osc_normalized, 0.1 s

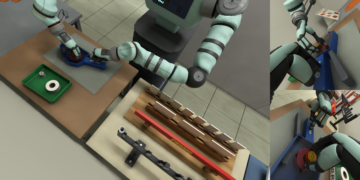R 507 -246 898, 0 1 -100, 13 99 1, 26, tips 13 20 105, 20 59 106, 5 58 105. L 470 -148 890, 23 -37 -90, -48 77 -43, 0, tips 18 -37 68, 14 -43 105, 5 -37 63. Base. Camera 764 196 1483, -43 -15 -89, -57 81 14

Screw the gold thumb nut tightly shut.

[0.003, -0.004, -0.004, 0.001, -0.001, 0.005, 0.35, 0.000, 0.000, 0.000, 0.000, 0.000, 0.000, 0.000, 0.000, 0.000, 0.000, 0.000, 0.000, 0.000, 0.000, 0.000, 1.00, 0.000, 0.000, 0.000, 0.000, 0.000, 0.000, 0.000, 0.000, 0.000, 0.000, 0.000, 0.000]
